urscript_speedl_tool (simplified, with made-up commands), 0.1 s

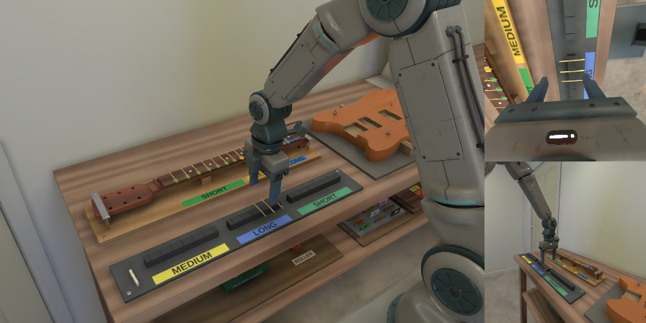R 65 593 700, 0 100 1, 54 1 -84, 69. Base. Camera 650, 2 59 81, 100 -3 0

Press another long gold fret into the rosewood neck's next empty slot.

speedl(in_tool([-0.043, 0.043, 0.086, 0.00, 0.00, 0.00]), a=5)
rq_move(95)
set_base([0.000, 0.000, 0.00])
